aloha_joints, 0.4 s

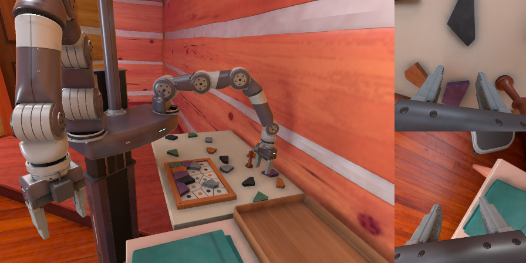R joints 38 11 24 115 0 30 -37, 307 -382 251, -1 0 -100, 1 100 0, 65. L joints 32 77 -9 79 1 33 34, 476 447 58, 0 -1 -100, -92 40 0, 57. Torso joints 891. Base. Camera 731 -504 614, -53 76 -38, 80 59 5
[0.561, 1.338, -0.150, 1.385, 0.014, 0.573, 0.587, 0.61, 0.665, 0.195, 0.421, 2.012, -0.004, 0.521, -0.653, 0.69, 0.891, 0.000, 0.000, 0.000]

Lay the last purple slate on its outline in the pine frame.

[0.624, 1.595, -0.235, 0.936, -0.003, 0.850, 0.383, 0.61, 0.666, 0.195, 0.421, 2.012, -0.006, 0.520, -0.652, 0.69, 0.891, 0.000, 0.000, 0.000]
